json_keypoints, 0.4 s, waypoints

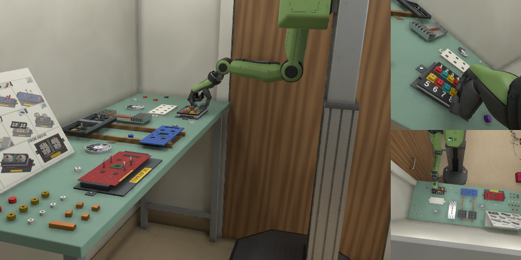R 470 -185 30, 2 -5 -100, 100 -1 2, 6, tips 18 32 106, 18 62 108, 7 44 67, -10 41 60. Base. Camera -4 1564 454, 26 -92 -28, -96 -28 3
{"arm": {"points": [468.0, -179.6, 149.9, 456.8, -185.1, 29.8, 483.0, -185.4, 30.3], "thumb": [17.7, 31.8, 105.7], "index": [18.0, 62.1, 108.3], "middle": [6.7, 44.0, 66.6], "ring": [-10.4, 41.1, 59.5]}, "base": [0.0, 0.0, 0.000]}

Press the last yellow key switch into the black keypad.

{"arm": {"points": [467.1, -180.1, 133.9, 455.1, -185.7, 14.0, 480.9, -186.0, 14.2], "thumb": [17.8, 31.6, 105.5], "index": [18.0, 62.2, 108.3], "middle": [6.5, 44.1, 72.2], "ring": [-10.4, 40.1, 65.5]}}
